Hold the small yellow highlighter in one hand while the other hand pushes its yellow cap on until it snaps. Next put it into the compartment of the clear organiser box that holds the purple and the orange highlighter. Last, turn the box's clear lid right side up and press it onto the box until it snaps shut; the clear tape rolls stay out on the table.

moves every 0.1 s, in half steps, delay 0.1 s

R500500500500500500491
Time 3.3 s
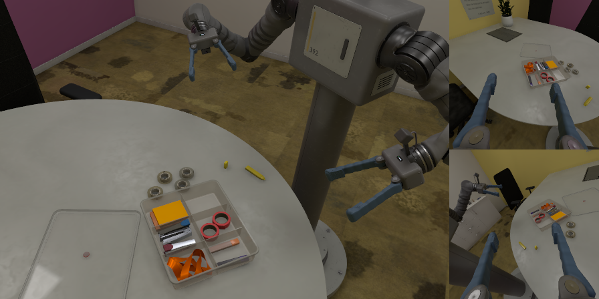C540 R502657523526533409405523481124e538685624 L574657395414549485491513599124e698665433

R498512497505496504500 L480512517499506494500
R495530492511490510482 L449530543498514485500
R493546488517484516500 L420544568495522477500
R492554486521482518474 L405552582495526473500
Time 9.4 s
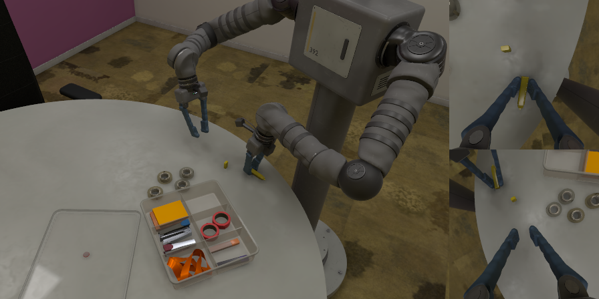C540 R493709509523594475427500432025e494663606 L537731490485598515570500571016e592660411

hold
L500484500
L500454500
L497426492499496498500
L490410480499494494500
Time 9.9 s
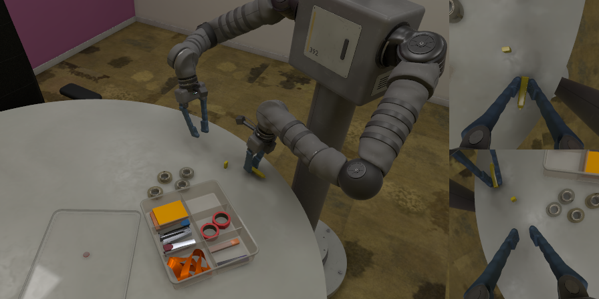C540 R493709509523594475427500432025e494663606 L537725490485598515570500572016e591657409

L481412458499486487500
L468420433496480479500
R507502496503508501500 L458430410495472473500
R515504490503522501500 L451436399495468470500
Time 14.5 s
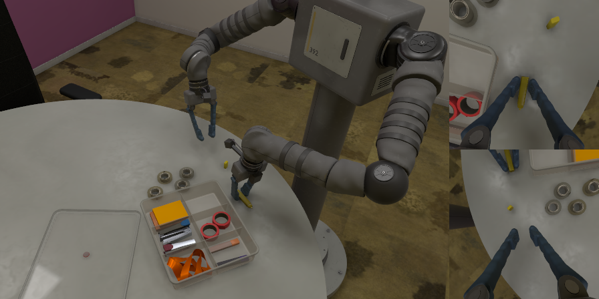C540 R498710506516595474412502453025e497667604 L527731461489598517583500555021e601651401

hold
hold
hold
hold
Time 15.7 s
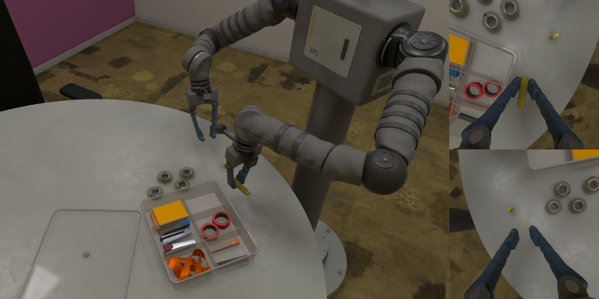C540 R501710504512596474407502465025e497668603 L519709452498599513574493567016e593639400

R531506478507546500500e488498477 L424432432488464470500
R531506478507548500500e488498472 L424432432488464470500
R532506480506548501500e487498468 L438444442490470476500
R531506481506548501500e487500464 L459462464
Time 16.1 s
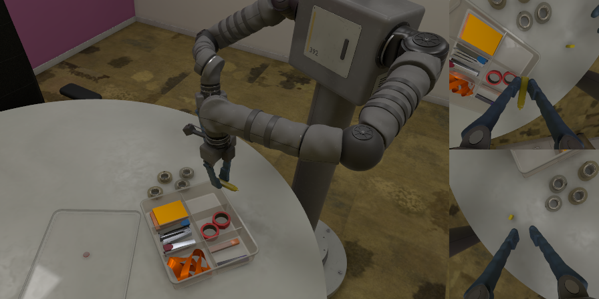C540 R506711501505597475400503491025e494667598 L507698442512599509558486580016e578627406

R532506480507546500500e482492459 L483484484497490495500
R532506480507546500500e470478452
R532506480507546500500e460460447
R532506483507546500500e455450443
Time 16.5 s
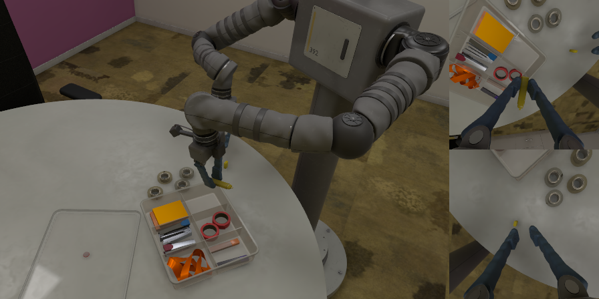C540 R511712498499598478401502514025e490664591 L506697441513599508556486582016e576625408

R532506483507546500500e456450438
R529506482507544500500e464456435
R524504485506536501500e475466445
R515504490503524501500e484478463
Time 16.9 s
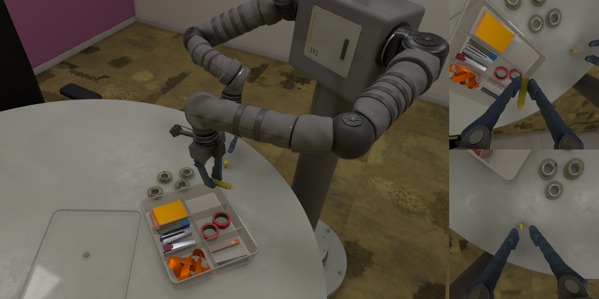C540 R515713495493598483408500538025e484657581 L506697441513599508556486582016e576625408

R510502496502514499500e490484480
Re494486490
hold
Re492484495
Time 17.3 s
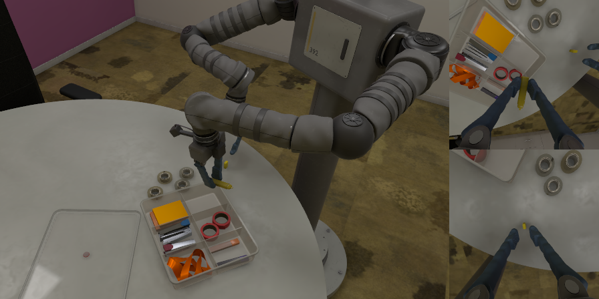C540 R517713494493598484410500544025e483654578 L506697441513599508556486582016e576625408

R499500498500500500500
hold
R500500500
hold
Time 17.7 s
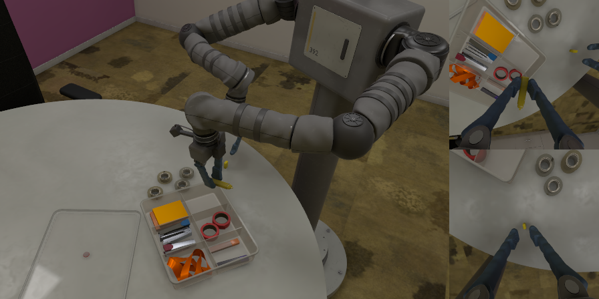C540 R517713494492598484410500544025e482653578 L506697441513599508556486582016e576625408

hold
R499530498500498500500e499498498
R498560497500496500500e498496497
R498580497e499498494
R498578497e500500493
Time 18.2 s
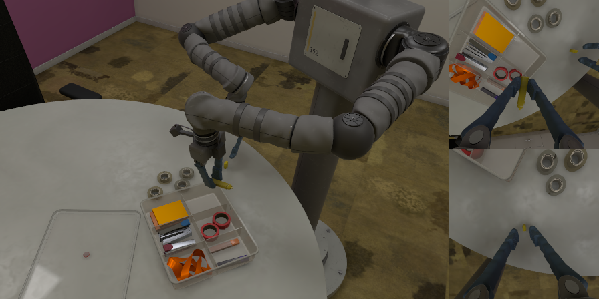C540 R516721494493599485410500543025e481653577 L506697441513599508556486582016e576625408

R498562497e500500493
R498542497e500500493
R499522498e500498496
R500510500
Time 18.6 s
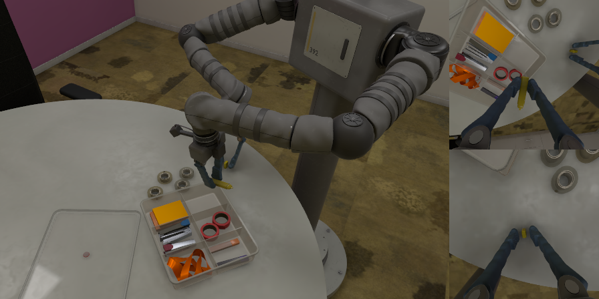C540 R516729493493598484409500542025e481653576 L506697441513599508556486582016e576625408

hold
hold
hold
R500500500500500500475
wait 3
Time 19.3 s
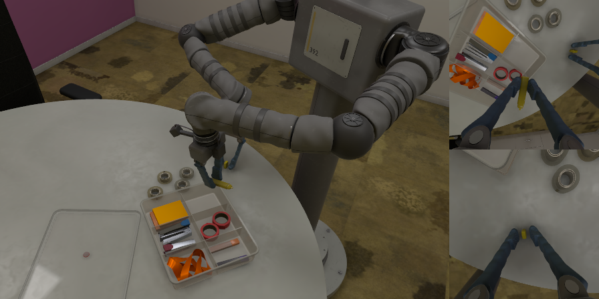C540 R516730493493598484409500542025e481652576 L506697441513599508556486582016e576625408

hold
hold
R500482500 L506496501499496494500
R500452500 L515492505495486484500
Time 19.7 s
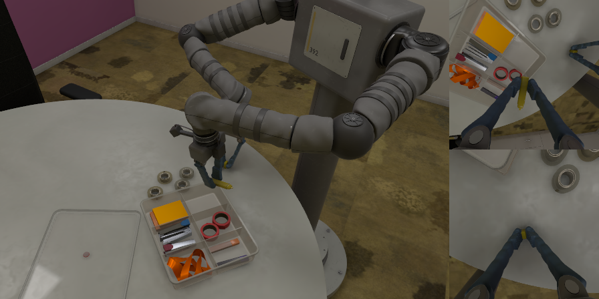C540 R516730493493598484409500542008e481652576 L506697441513599508556486582016e576625408

R502422496499498503500 L524486509492476476500
R507404489500494504500 L530482510491470470500
R517394475502484511500 L532482510490470469500
R529392459503476517500e476410404 L532482510490470469500
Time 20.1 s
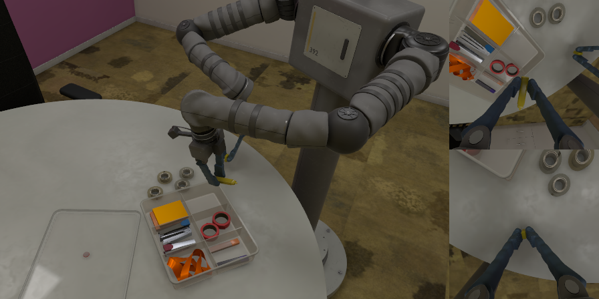C540 R517715492491598483408498539008e478645572 L510695442527596507541483590016e571622411

R537392446504468521500e482398377 L533482512490470469500
R542396439503464524500e493380363 L533480512491468470500
R544396438504462526500e507374364 L533480512491468470500
R544398435504460526500 L531480512491468470500
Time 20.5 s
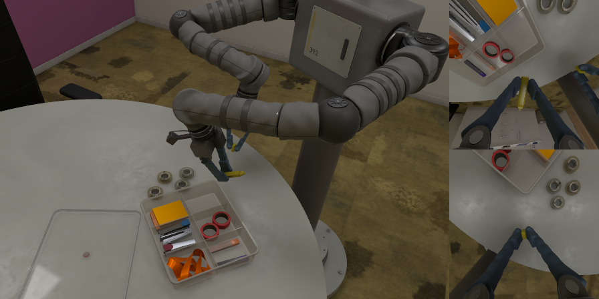C540 R523700484483597483404487524008e476627552 L515692444540591507523482596016e567619415

R544398435504460526500 L532482513492470468500
R544398435502460527500 L532482513492470468500
R546396434502460527500 L532480513490470469500
R546396434502462527500 L531480512490468469500
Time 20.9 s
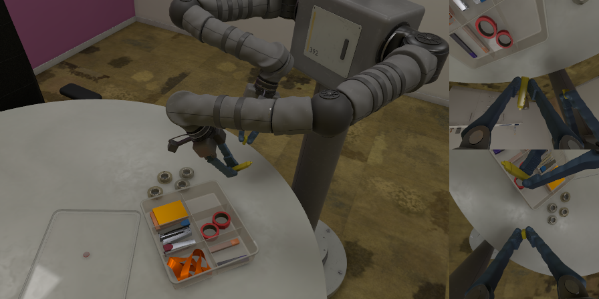C540 R530683473472594479404472501008e482608533 L520689446554583511503485599016e564618419

R546396434502462527500 L532480513491468470500
R546398434502462527500 L532480513490468469500
R535420443502466522500 L532480513491470470500
R516460457501476516500 L529482513492472472500
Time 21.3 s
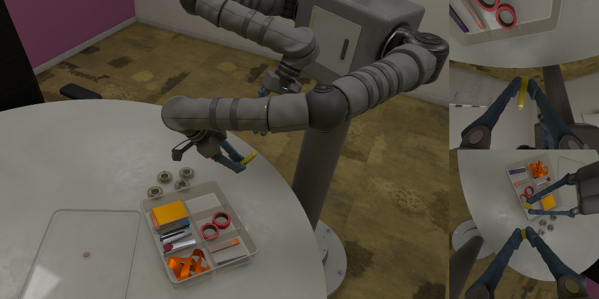C540 R538664461462589473413456478008e492591521 L526685448567572519481493598016e562617421

R499496472501486509500 L522486510494478475500e494490509
R491512482499492506500 L516490507497484483500e494488509
R494512490 Le494486506
R497508495 L503498501498496497500
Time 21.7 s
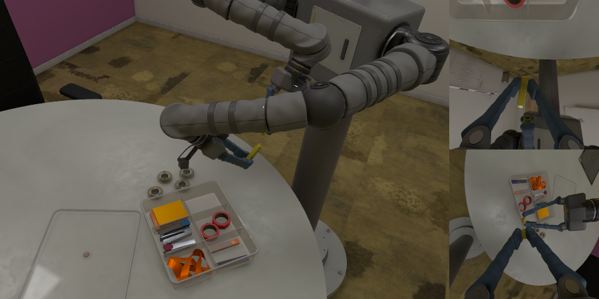C540 R538664457460587471416453473008e494590519 L529683450572565524470498595016e561616422

hold
L501500502
hold
hold
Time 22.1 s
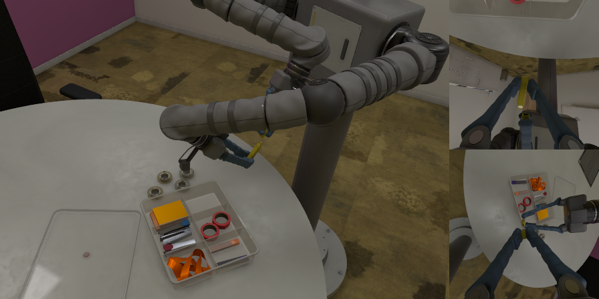C540 R538664456460587470417452472008e494590519 L530683450572565524469499595016e561615423

hold
R503502486496496498500
R505504474494496494500
R504506472494496494500
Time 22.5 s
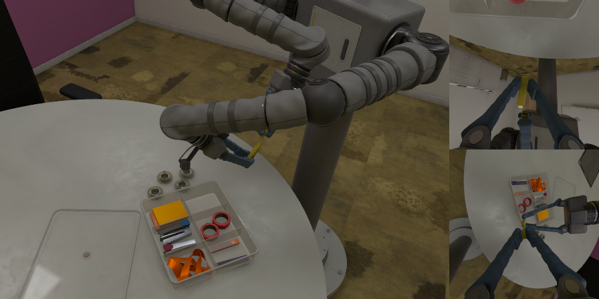C540 R538665455461587469416453472008e494591519 L530683450572565524469499595016e561615423

R502506480495496496500
R501504490
hold
hold
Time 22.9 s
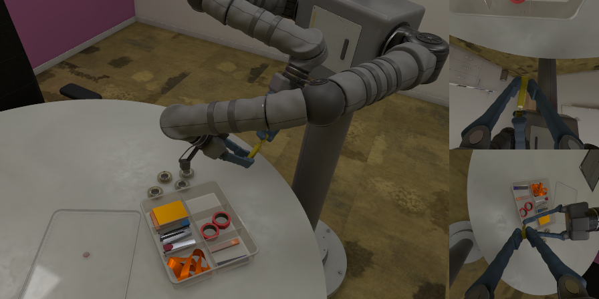C540 R538665452464587466416454472008e493593519 L530683450572565524469499595016e561615423

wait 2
R497504499
R494508499
R494512499
R494512499
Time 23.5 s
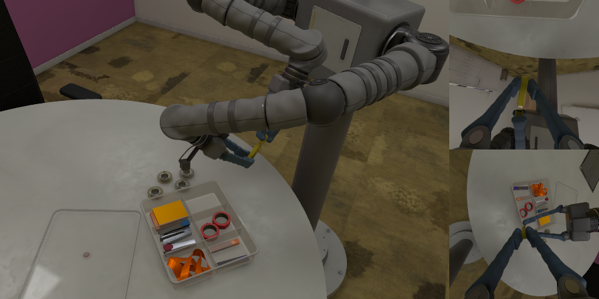C540 R538667452464587466416454472008e493594519 L530683450572565524469499595016e561615423

R494512499
R500500500 L500500500
hold
hold
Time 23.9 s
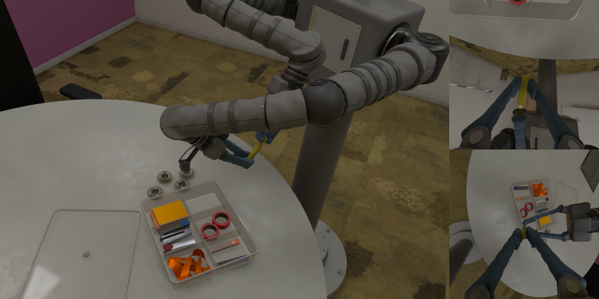C540 R538667452464587466416454472008e493594519 L530683450572565524469499595016e561615423

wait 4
R498502501
R496506500
R493510500
R492514498
R500498500
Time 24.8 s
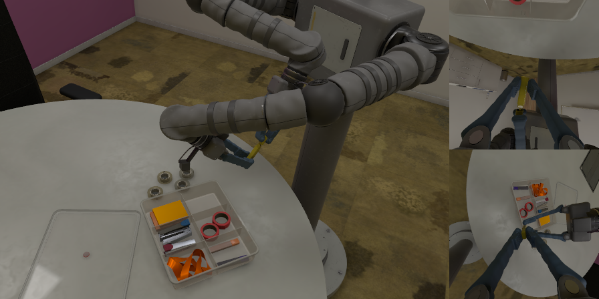C540 R538667452464587466416454471008e493594519 L529684449572565524469499595016e561615423

hold
L501496502
hold
hold
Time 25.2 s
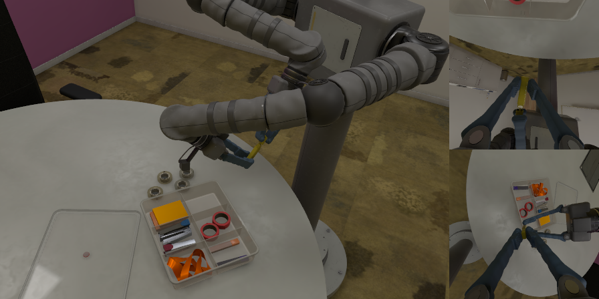C540 R538667452464587466416454472008e493594519 L530683450572565524469499595016e561615423

hold
R501500502503502501500
R501500502507506503500
R501502502507506503500
R499506498507504503500
R496510498
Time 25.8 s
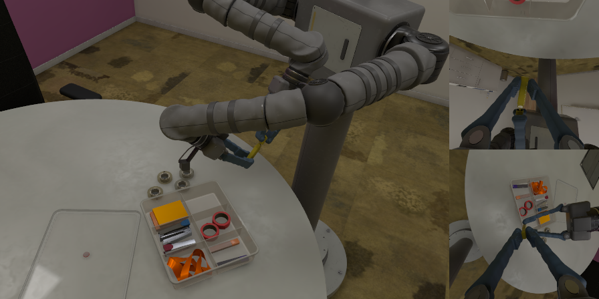C540 R538667452462587470416453472008e495593517 L530683450572565524469499595016e561615423

R493512497
R494512499
R494512499
R494512499
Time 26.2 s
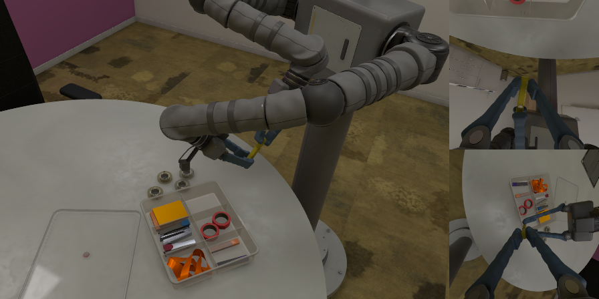C540 R537669452461587471416453472008e495594517 L529683450572565524469499595016e561615423

R493514497
R492514498
R492514498
R492514498
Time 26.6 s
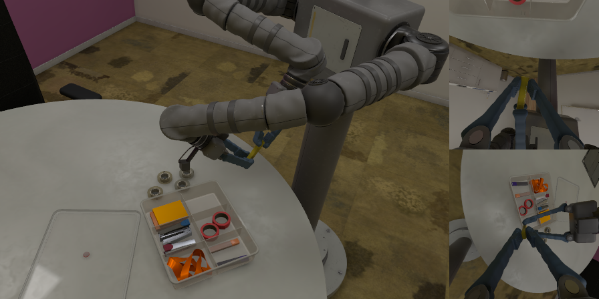C540 R536670451461587470416453472008e494595517 L529684449572565524469499595016e561615423

R490516499
R500500500500500500500 L500500500500500500500
hold
R501496502
